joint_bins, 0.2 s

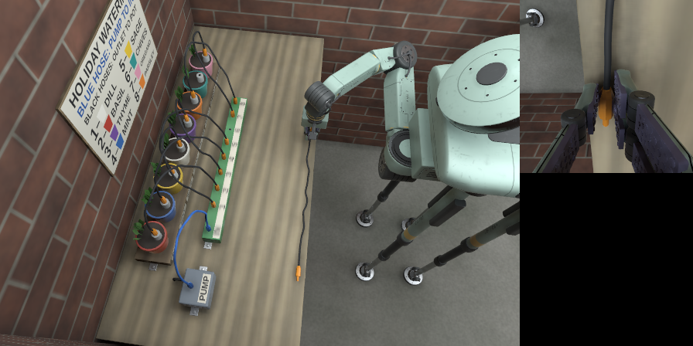R joints 89 109 -63 131 -62 102 -41, 516 -119 31, -1 -12 -99, 100 -3 -1, 14. Torso joints 487. Base. Camera 601 621 1131, 6 -45 -89, -99 -13 0

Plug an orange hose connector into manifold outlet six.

132 123 136 114 142 128 131 0 128 128 128 128
